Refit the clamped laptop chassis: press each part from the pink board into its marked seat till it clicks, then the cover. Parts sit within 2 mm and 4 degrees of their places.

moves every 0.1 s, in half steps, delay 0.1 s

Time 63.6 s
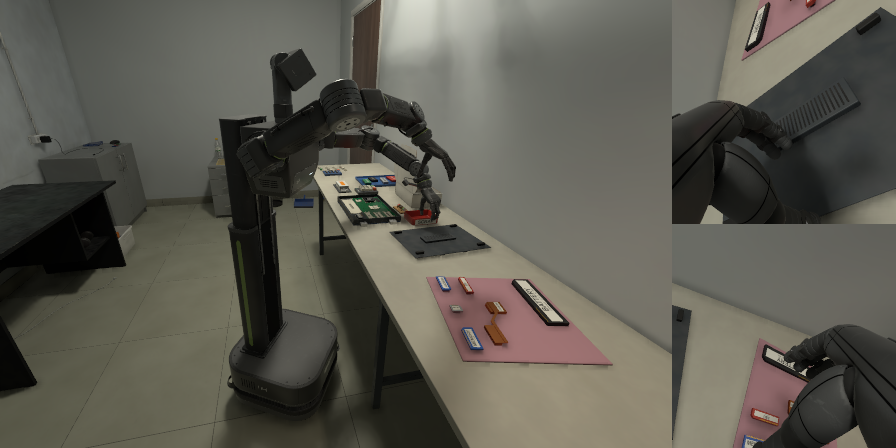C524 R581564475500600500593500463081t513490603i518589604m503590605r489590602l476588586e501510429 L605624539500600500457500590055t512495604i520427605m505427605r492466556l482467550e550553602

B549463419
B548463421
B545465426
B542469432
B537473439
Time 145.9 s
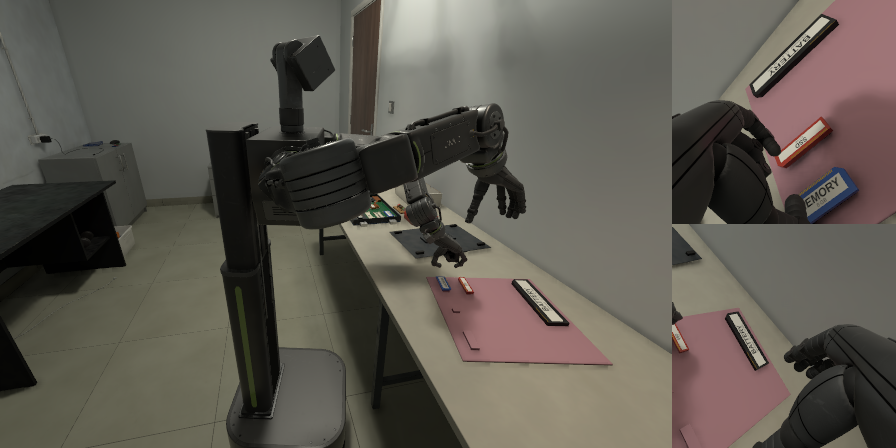C524 R578558393500600500592500540081t513490603i518589604m503590605r489590602l476588586e496526340 L586624448500600500400500501023t513485591i513436592m506464562r492467555l482467550e554550518

hold
L497500503
L497514503
L497532505502500500500
L498552507502502500500
L498562507
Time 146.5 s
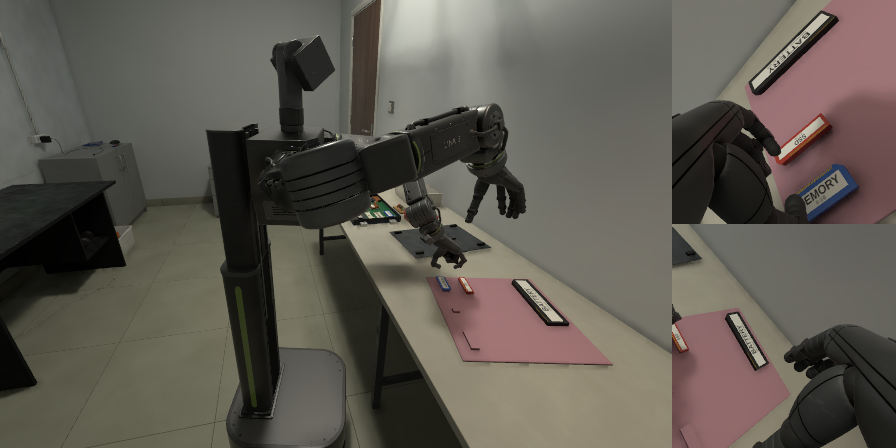C524 R578558393500600500592500540081t513490603i518589604m503590605r489590602l476588586e496526340 L586626448500600500400500501023t513485591i513436592m506464562r492467555l482467550e553551518

L498560507
L497550505e496530493
L499530502e498516492
hold
hold
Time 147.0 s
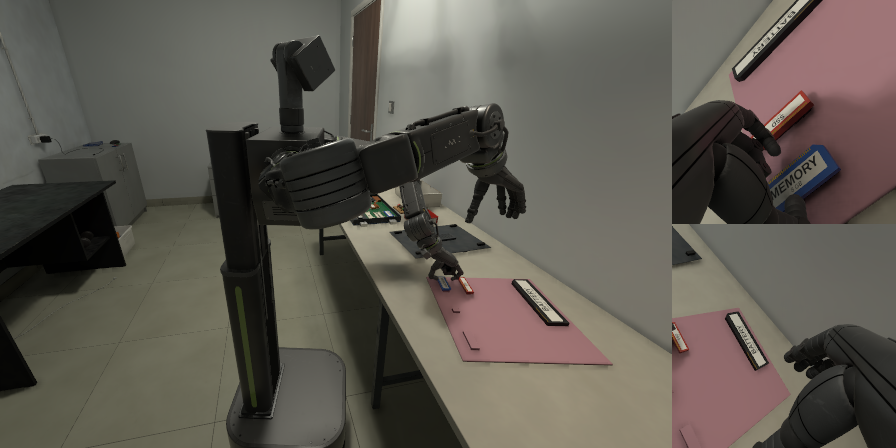C524 R578558393500600500592500540081t513490603i518589604m503590605r489590602l476588586e496527340 L586637449500600501400500502023t513485591i513436592m506464562r492467555l482467550e553558516

hold
L499504502
L499510502498500500500
L499514502
L499514502
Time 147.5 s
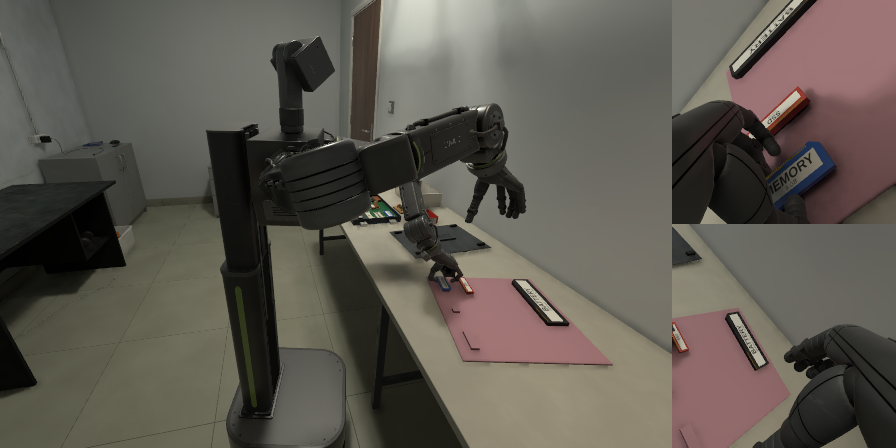C524 R578558393500600500592500540081t513490603i518589604m503590605r489590602l476588586e496527340 L586639449500600500400500502023t513485591i513436592m506464562r492467555l482467550e553558516

L499512502
L498508500
hold
hold
hold
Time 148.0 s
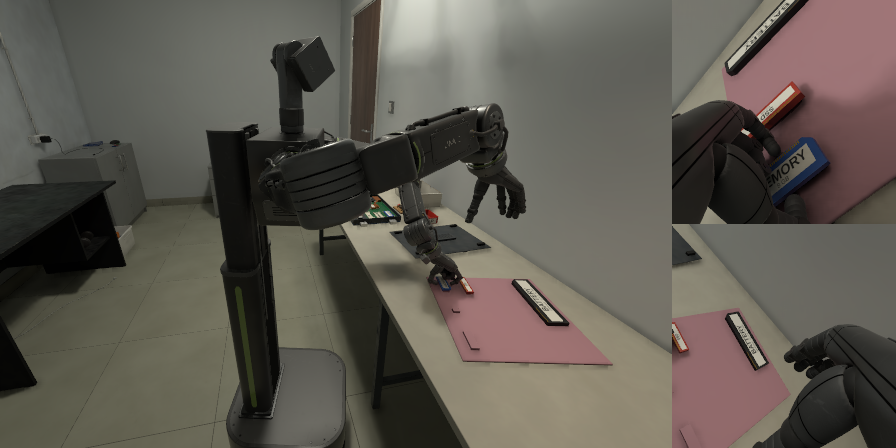C524 R578558393500600500592500540081t513490603i518589604m503590605r489590602l476588586e496527340 L586641449500600500400500502023t513485591i513436592m506464562r492467555l482467550e552560516

Lt501495500i501505500
hold
Li501505500
Li500505500
Li500503500
Lt499502500i500502499
L499492502t499501499m500500498r500499498l501500498
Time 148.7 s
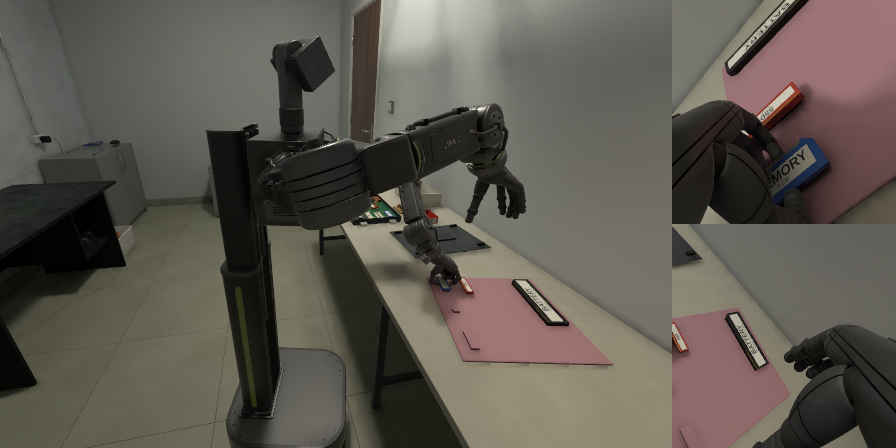C524 R578558393500600500592500540081t513490603i518589604m503590605r489590602l476588586e496527340 L586641449500600500400500502016t514482591i514442592m506464562r492467555l482467550e552560516

L499482502t500497499i501504499m500500497r500500498
L499460502r500500497
L499438502m500500498r500500498l500500498e505460511
L497422503t500498499m500500498e505452513
L499418502r500499499l500499499e505446511
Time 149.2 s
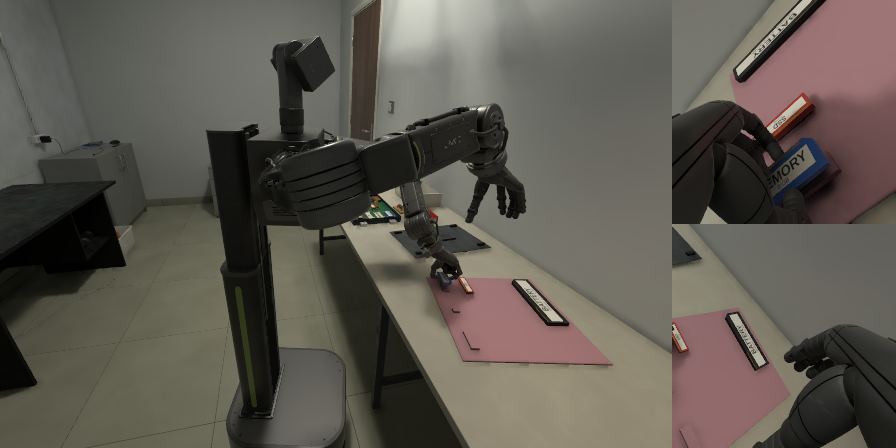C524 R578558393500600500592500540081t513490603i518589604m503590605r489590602l476588586e496526340 L586633449500600500400500502016t514481591i515442592m506464559r492466552l482467547e553555518

L499432502
L498458500
hold
hold
hold
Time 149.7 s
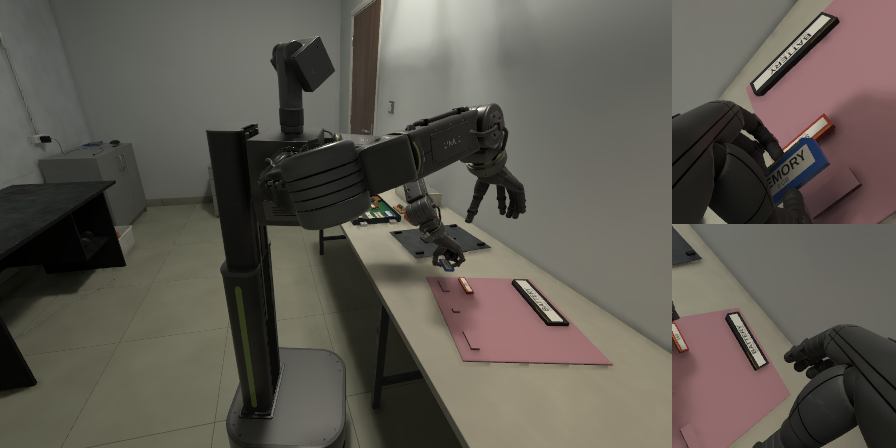C524 R578558393500600500592500540081t513490603i518589604m503590605r489590602l476588586e496527340 L586624449500600500400500502015t514481590i514442592m506464558r492466552l482466546e553550519

hold
L493498529500498500500
L483498558500496500500
L474498601500494500500e489486589
L465500634500494500500e479482616
L460500656500492500500e467482634
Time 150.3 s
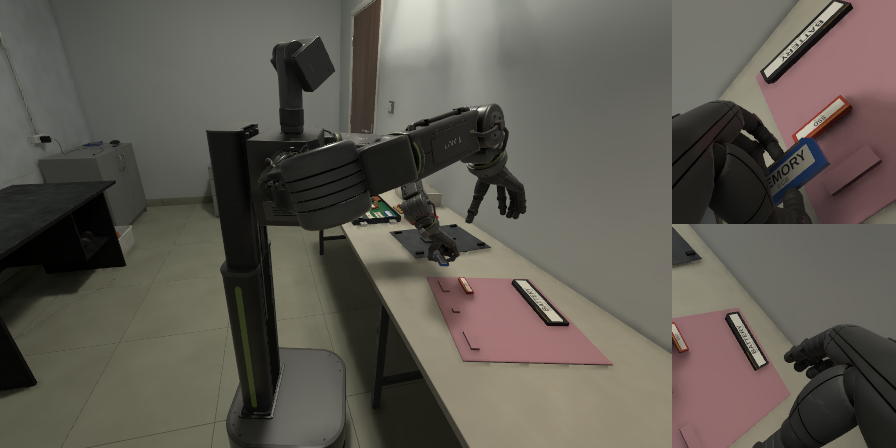C524 R578558393500600500592500540081t513490603i518589604m503590605r489590602l476588586e496526340 L583624462500600500400500500015t514481590i515442592m506464558r492466552l482466546e552548531

L458500665500492500500e452486640
L456500665500492500500e439486643
L457500667500492500500e423486645
L457500667500490502500e407488642
L457500667500490502500t501499500r499500499e387504641
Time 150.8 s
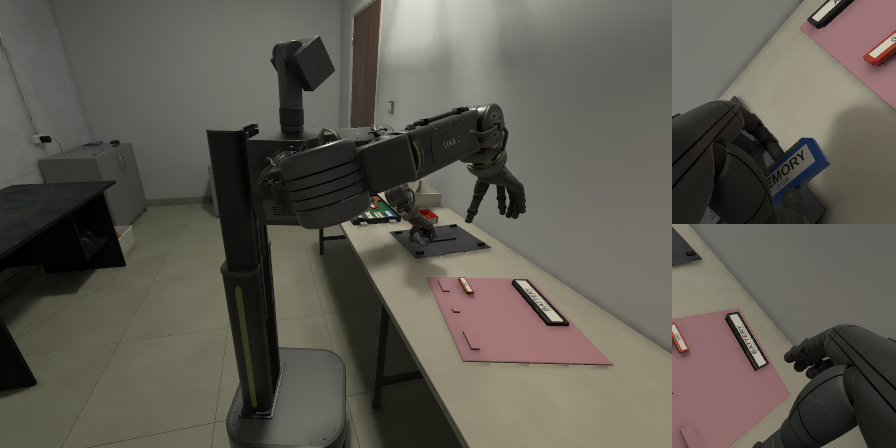C524 R578558393500600500592500540081t513490603i518589604m503590605r489590602l476588586e496527340 L576624491501600499400501495015t514481590i515442592m506464558r492466552l482466546e543545554

Re504502501 L456500665500490502500e363520639
L454500666500492502500e342532628
L454500666502492500500e326532613
L457500667502492500500
L457500667502490500500
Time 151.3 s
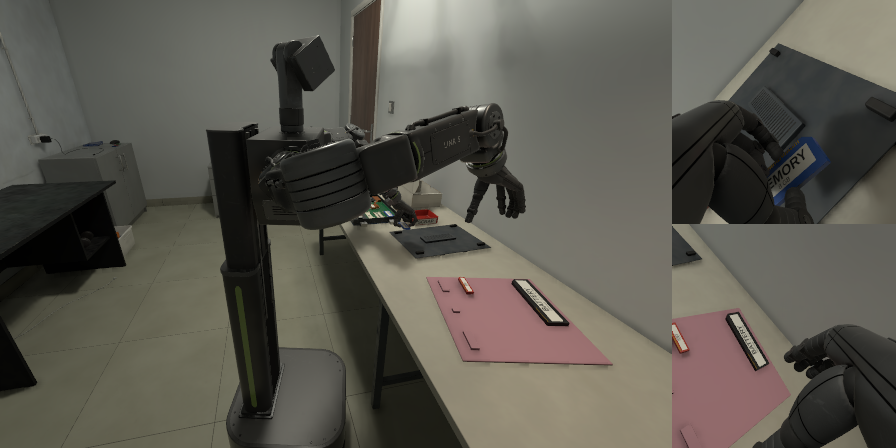C524 R578558393500600500592500540081t513490603i518589604m503590605r489590602l476588586e496527340 L567624528500600499401500488016t515481591i515442592m506464558r491466551l482466546e508550586

L457500667502490500500
L456500665502490500500
L458500665500492500500
L458500665500492500500
L458502663500492500500e386500495
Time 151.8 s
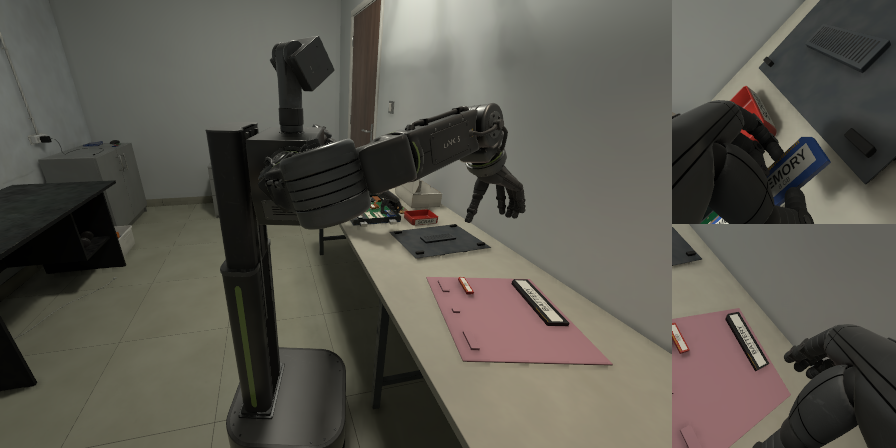C524 R577558393500600500592500540081t513490603i518589604m503590605r489590602l476588586e497527340 L558625561500600499402500482016t515481591i515442592m506464558r491466551l482466546e475550592

L459514659502492500500e414500493
L463530643502492500500e445500493
L472548602
L483558556
L493546520
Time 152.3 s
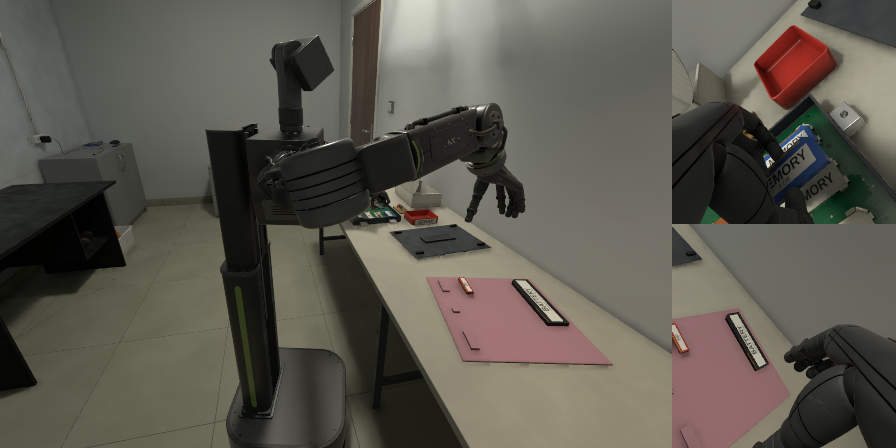C524 R577558393500600500592500540081t513490603i518589604m503590605r489590602l476588586e497527340 L552630586500600499402500478016t515481591i515442592m506464558r491466551l482466546e464550591

L497526505
hold
hold
hold
hold
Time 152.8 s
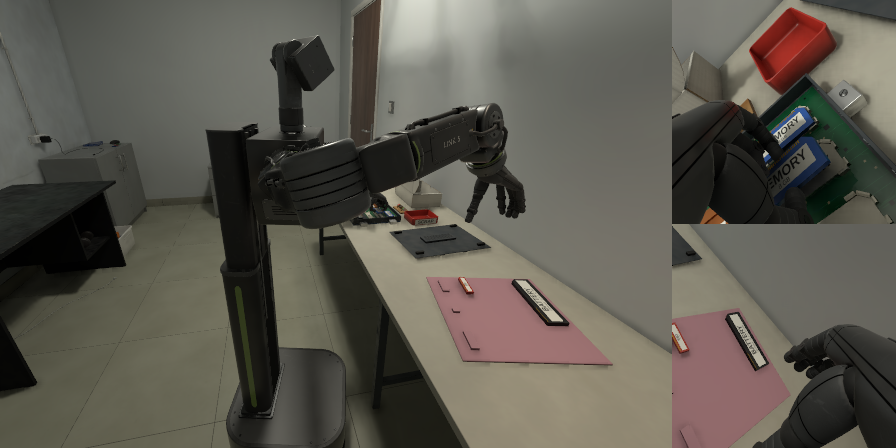C524 R578558393500600500592500540081t513490603i518589604m503590605r489590602l476588586e497527340 L552635588500600500403500478016t515481591i515442592m506464558r491466551l482466546e466551592

hold
hold
L499498496
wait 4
L500500498
L501504496500504500500
